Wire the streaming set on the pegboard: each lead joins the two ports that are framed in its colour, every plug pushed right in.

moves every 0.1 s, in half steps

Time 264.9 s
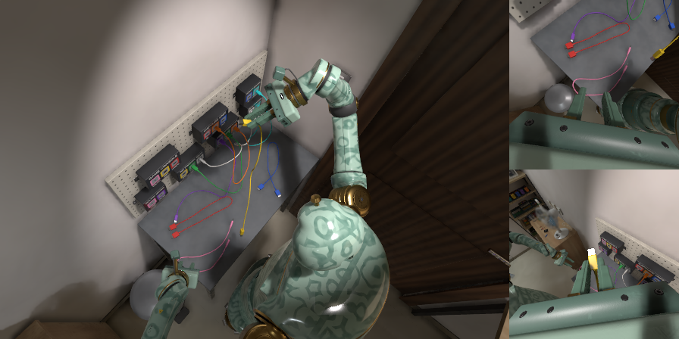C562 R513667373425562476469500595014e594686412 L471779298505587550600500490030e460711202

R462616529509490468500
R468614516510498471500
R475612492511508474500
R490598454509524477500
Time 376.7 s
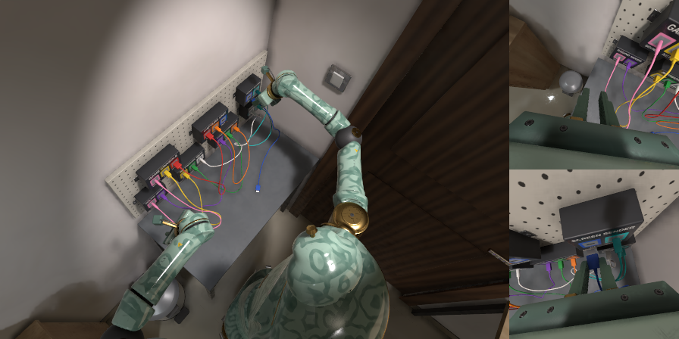C562 R528743456460586531562501578020e607713398 L460739317455587521543500590018e452687241

R489500507
R491498507
R493498505
R493498505
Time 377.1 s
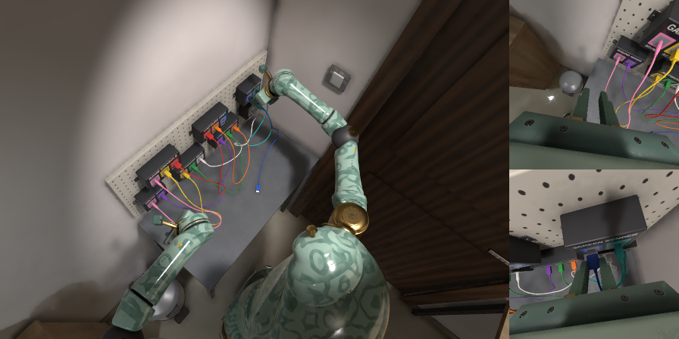C562 R526743458460586531562501578020e604713398 L460739317455587521543500590018e452687241

R494498503
R493498505
R490498508
R487498511
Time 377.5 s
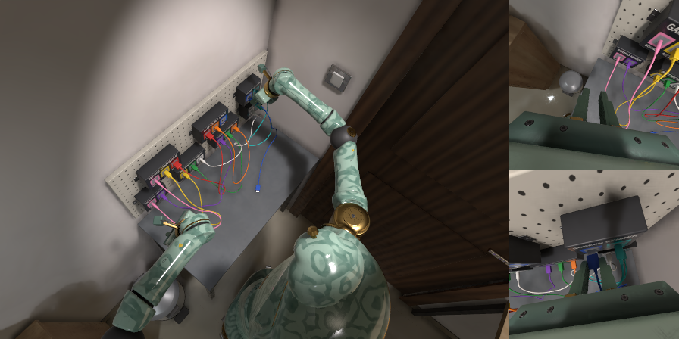C562 R526743458461587530561501579020e602713398 L460739317455587522543500590018e452687241

R486500513
R486500513
hold
hold
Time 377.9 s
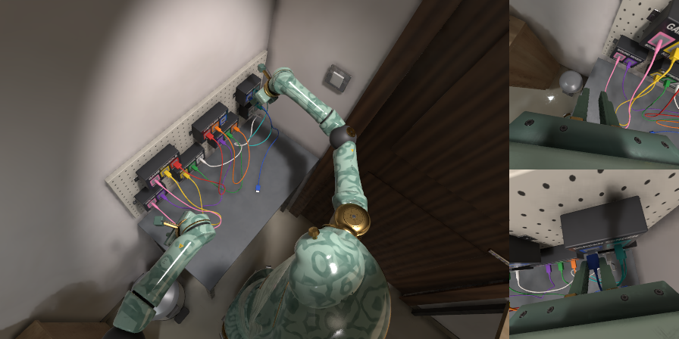C562 R526743458461588529561501579020e601713398 L461738317455587522543500590018e452687241

hold
R494500506
R501500498
R505498496
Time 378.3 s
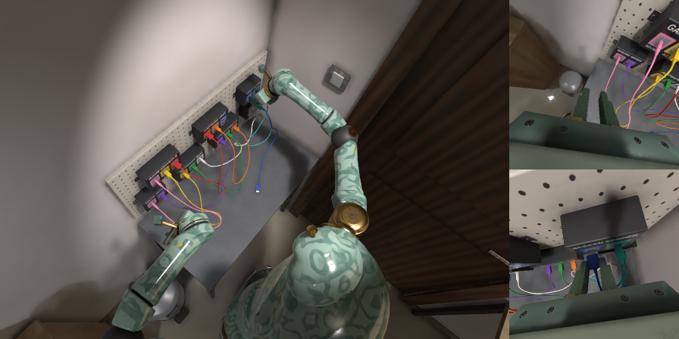C562 R526743458460586531562501579020e604713398 L460739317455587521543500590018e452687241

R506498494
R503500495497500498500
R501502498496500495500
R496502502496500495500
